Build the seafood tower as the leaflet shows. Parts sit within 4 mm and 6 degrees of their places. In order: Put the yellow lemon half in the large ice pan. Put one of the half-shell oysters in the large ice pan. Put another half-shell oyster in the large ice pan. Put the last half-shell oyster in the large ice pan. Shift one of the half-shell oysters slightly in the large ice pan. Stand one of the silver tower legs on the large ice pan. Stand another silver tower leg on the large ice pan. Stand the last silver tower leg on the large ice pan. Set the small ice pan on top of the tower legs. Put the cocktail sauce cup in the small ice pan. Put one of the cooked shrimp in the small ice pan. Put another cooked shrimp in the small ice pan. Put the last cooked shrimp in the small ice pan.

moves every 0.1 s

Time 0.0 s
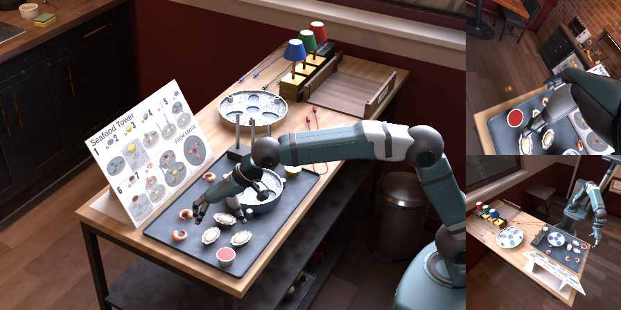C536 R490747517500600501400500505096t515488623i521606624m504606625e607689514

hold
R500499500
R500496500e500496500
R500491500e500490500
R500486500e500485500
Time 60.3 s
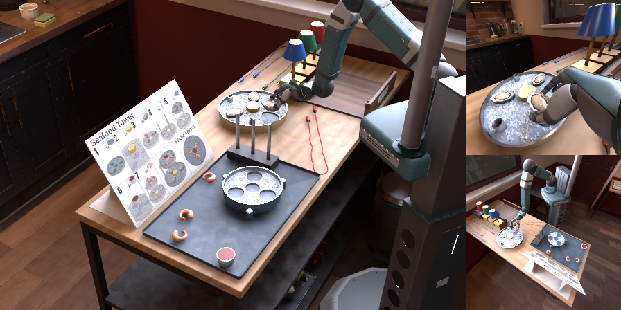C536 R537772698428570498498500600030t515516624i515577625m507545565e594652654

R499516501
R500518501500500499500
R500516501
R500512501t500505500i501495500
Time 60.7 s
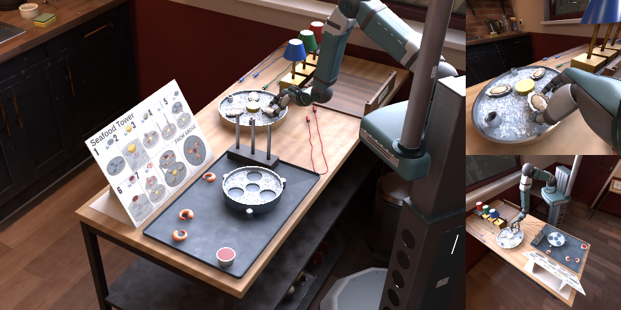C536 R536779699429570498497500600030t515516624i515577625m507545565e592658657

Rt500502500i500498500
R500502500t500499500i500501500
Rt500497500i500503500
Rt500495500i500505500
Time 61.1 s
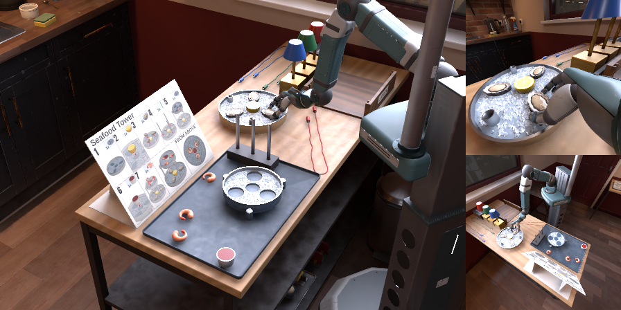C536 R536780699429570498497500600033t515514624i515579625m507545565e591660657

Rt500495500i500505500m500499504
Rt500497500m500500506
Rm500500506
Rm500499505
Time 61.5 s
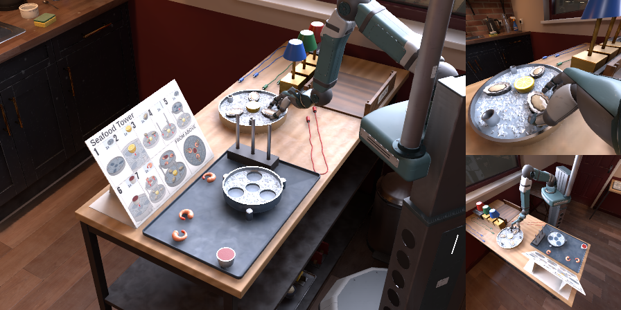C536 R537780699429570498497500600039t515510624i515583625m507545571e591660657

Rm500499504
hold
hold
R500497500
R500493500
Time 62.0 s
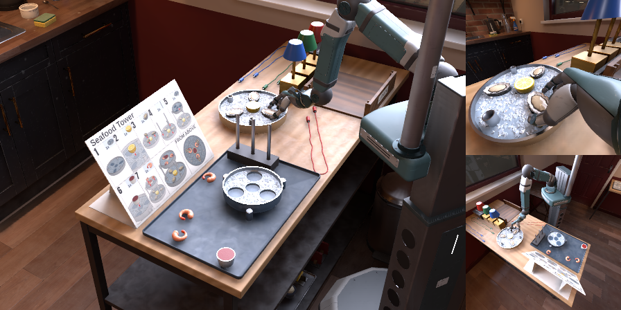C536 R536780699429570498497500600039t515510624i515584625m507544574e591659657

R500488500500499499500
R500484501502498498500
R497482504506493493500t500505500i500496500m500500499
R493483508511488486500t500504500i500497500m499500500
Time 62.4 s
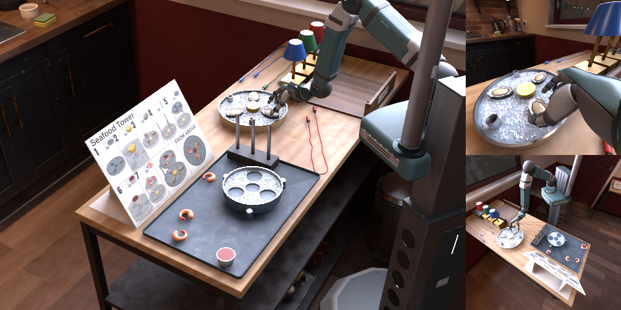C536 R536773700435576498491495599036t515512624i515582626m506544574e593654655

R489484512516483481500t500504500i500496500
R487485513518480479500t500499500i500499500m500500501
R486487515518478478500t501500500
R486490516518478478500t501500500
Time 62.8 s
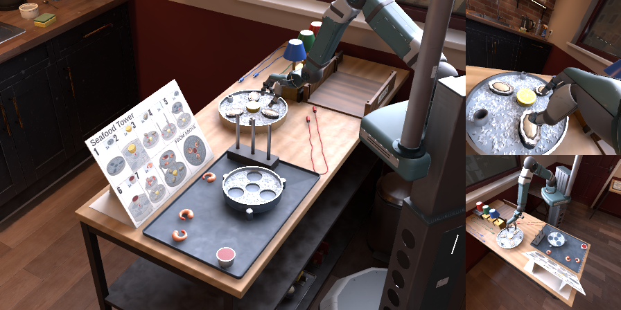C536 R532769706460592503459480589034t515513624i515580626m506544574e595649653

R485493517518478479500
R485496517518477479500
R485499517518477479500
R485501516518476479500
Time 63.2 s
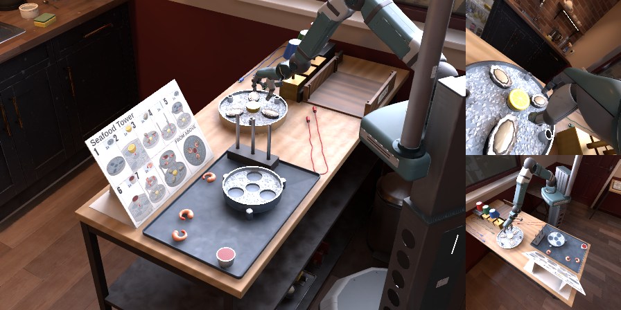C536 R527767714486597518427478565034t516513624i515580626m506544574e594650653

R485503516517476480500
R486505516517476480500
R487505515517476481500
R488506514516477482500
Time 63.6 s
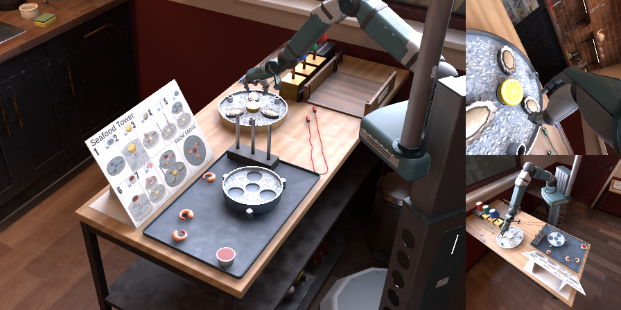C536 R522769721504592539406491532034t516513624i515580626m506544574e591655654

R491506510512482486500
R494504507508488491500
R498502503504494496500
R499500501502498499500
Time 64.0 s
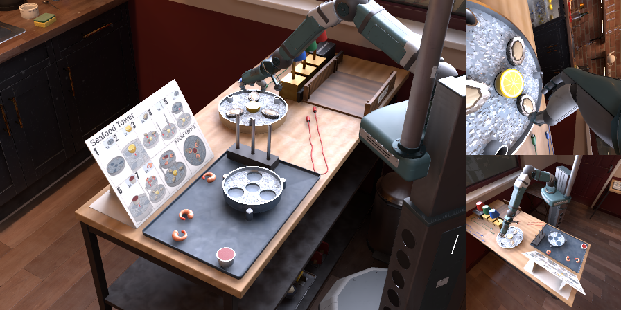C536 R520771724508587549401500517034t516513624i515580626m506544574e589659655

hold
R500500500500500500500
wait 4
R501504502
R501509504500501500500
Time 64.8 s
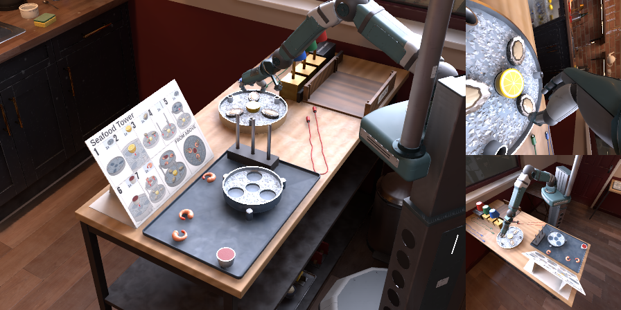C536 R520771724508587549401500516034t516513624i515580626m506544574e589660655

R502516507
R502519509500501500500
R502518508500501500500
R501512506
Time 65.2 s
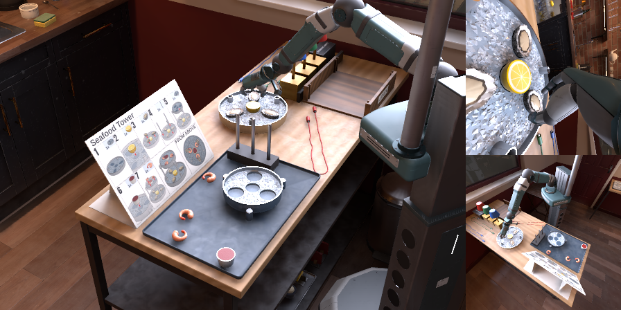C536 R521778727509587549402500518034t516513624i515580626m506544574e588666658

R501506502
R501502501
hold
Rt500505500i500495500
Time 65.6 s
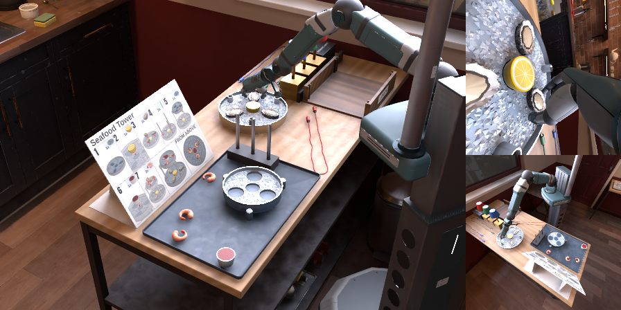C536 R521780728509587549402500518034t516513624i515580626m506544574e588667659

hold
Ri500495500
Rt499504500i500495500
Rt499500500i500499500
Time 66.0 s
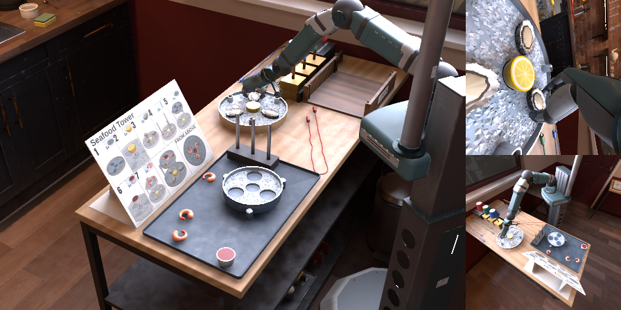C536 R521780728509587549402500518027t516517624i515575626m506544574e588667659

Ri500499500m500500499
hold
R498500500t501502500i500498500m500500498
R497500501501499500500t500502500m500500499
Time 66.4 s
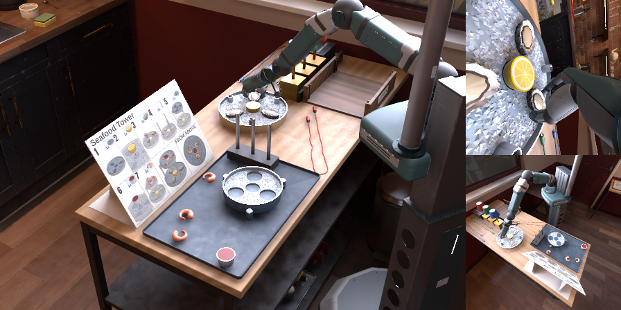C536 R521780728509587549402500518028t515517624i515575626m506544573e588667659

R497500501t500501500i500499500m500500501
Rt500499500i500502500m500500501
Rt500496500i500504500
Rt500495500i500505500
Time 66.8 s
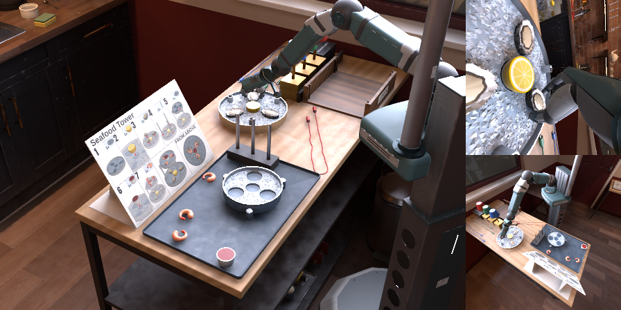C536 R520780728509586550402500517029t515516624i515576626m506544574e588668659

Rt500497500i500505500
Rt500499500
Ri500501500
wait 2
R500495500
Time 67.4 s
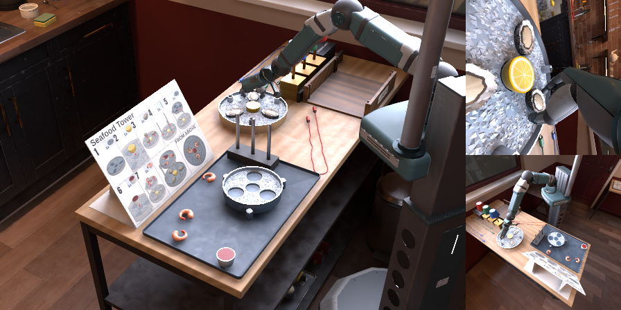C536 R520780728509586550402500517034t515513624i515581626m506544574e588668659

R500489500
R500481500
R501477500
R501479500
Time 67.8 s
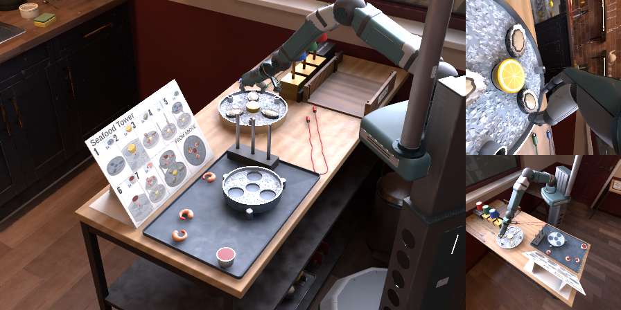C536 R520773728509586550402500517034t515513624i515581626m506544574e589663657

R500485500
R500493500
hold
hold
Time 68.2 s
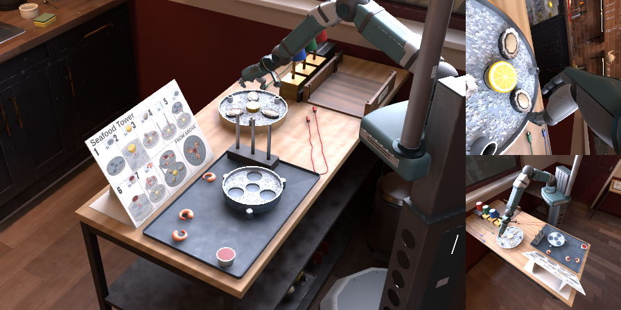C536 R520769728509586550402500517034t515513624i515581626m506544574e590660656

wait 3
Rt500498500i501504500m500500504
Rt500490501i503512501m499502521
Rt500481500i505517500m498522542
Rt500478498i506520498m500555545
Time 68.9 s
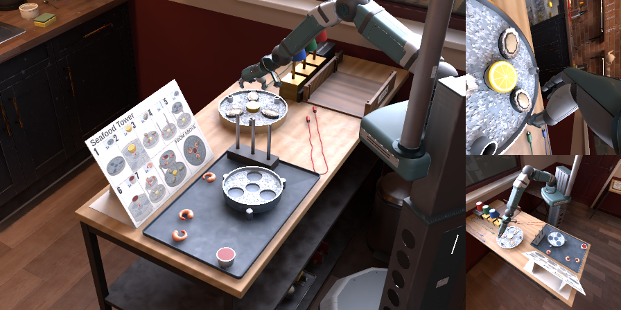C536 R520769728509586550402500517051t515503625i518592627m505546596e590660657

Ri506514498m501554529
Rm502537510
Rm501519500
hold
